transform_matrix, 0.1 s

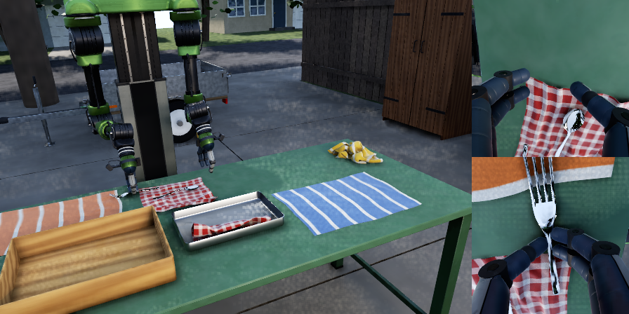R 448 -161 17, -2 0 -100, -100 2 2, 3, tips 0 -11 145, 12 9 146, -12 9 147. L 476 150 67, -7 0 -100, 99 9 -7, 46, tips 0 32 146, 12 -31 147, -12 -32 147. Base. Camera 1791 -231 673, -86 33 -39, 38 92 -5
right matrix: -0.019 -1.000 -0.016 0.448 -1.000 0.019 0.004 -0.161 -0.004 0.016 -1.000 0.017; gripper: 0.003; thumb: 0.000 -0.011 0.145; index: 0.012 0.009 0.146; middle: -0.012 0.009 0.147
left matrix: -0.090 0.994 -0.066 0.476 0.996 0.090 0.001 0.150 0.007 -0.066 -0.998 0.067; gripper: 0.046; thumb: 0.000 0.032 0.146; index: 0.012 -0.031 0.147; middle: -0.012 -0.032 0.147
base: 0.000 0.000 0.000

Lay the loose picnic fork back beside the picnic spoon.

right matrix: -0.019 -1.000 -0.016 0.448 -1.000 0.019 0.004 -0.162 -0.004 0.016 -1.000 0.018; gripper: 0.000; thumb: 0.000 -0.006 0.144; index: 0.012 0.005 0.145; middle: -0.012 0.002 0.144
left middle: -0.012 -0.031 0.147
